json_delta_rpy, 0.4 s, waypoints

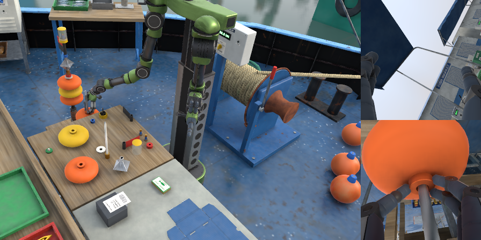R 461 -497 701, 43 15 -89, -13 99 10, 30, tips 0 -24 144, 12 26 146, -12 22 146. L 403 523 1298, 59 55 58, 43 40 -81, 126, tips 0 75 145, 12 -74 147, -12 -74 147. Base. Camera 1214 1292 2178, -54 -56 -63, -77 63 10

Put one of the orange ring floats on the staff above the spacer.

{"right": {"position": {"x": -0.6, "y": 0.1, "z": -3.4}, "rotation": {"roll": -0.2, "pitch": 0.1, "yaw": 0.0}, "grip": 0.12, "thumb": {"thumb_x": 0.0, "thumb_y": 23.0, "thumb_z": -8.9}, "index": {"index_x": 0.0, "index_y": -21.6, "index_z": -7.3}, "middle": {"middle_x": 0.0, "middle_y": -17.6, "middle_z": -6.7}}, "left": {"position": {"x": -0.2, "y": 0.3, "z": -0.1}, "rotation": {"roll": -0.2, "pitch": 0.0, "yaw": 0.0}}, "base": {"forward": -0.1, "left": -0.3, "turn_left": 0.0}}
